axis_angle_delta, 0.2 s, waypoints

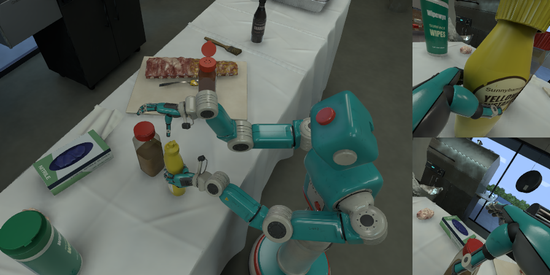R 530 -234 305, 64 9 -76, 67 -56 49, 63, tips 10 -19 75, 14 80 75, 3 81 76, -8 82 73, -19 78 60. L 491 -202 119, 22 -90 -37, -97 -23 0, 46, tips 10 -1 82, 14 -58 84, 3 -57 83, -8 -58 80, -19 -59 72. Camera 537 344 949, -17 -60 -78, -97 26 1

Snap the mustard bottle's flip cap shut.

right position: 0.0 0.0 0.0; rotation: 0.90 -0.35 -0.27 0.1; thumb: -0.1 0.0 0.0; index: 0.0 0.0 0.0; middle: 0.0 0.0 0.0; ring: 0.0 0.0 0.0; little: 0.0 0.0 0.0
left position: 0.0 0.0 0.0; rotation: -0.47 0.88 0.09 0.1; gripper: 3.1; thumb: 0.0 -3.0 -0.5; index: 0.0 0.5 0.0; middle: 0.0 1.0 -0.1; ring: 0.0 0.6 0.0; little: 0.0 0.1 0.0
